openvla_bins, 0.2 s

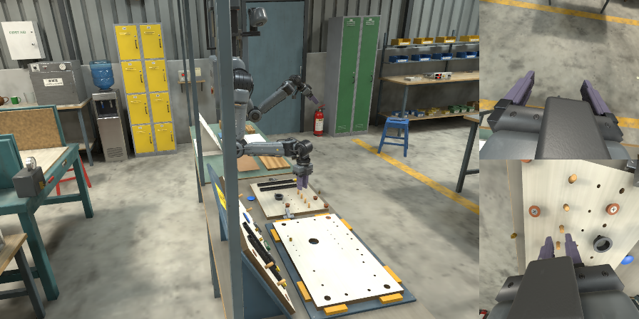R 320 138 1621, 3 94 35, -85 21 -49, 25. L 524 -422 2244, 70 58 42, 19 42 -89, 94. Base. Camera 821, -4 -93 -37

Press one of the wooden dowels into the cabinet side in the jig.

122 125 149 132 144 133 68 128 128 128 128 128 128 255 128 128 128
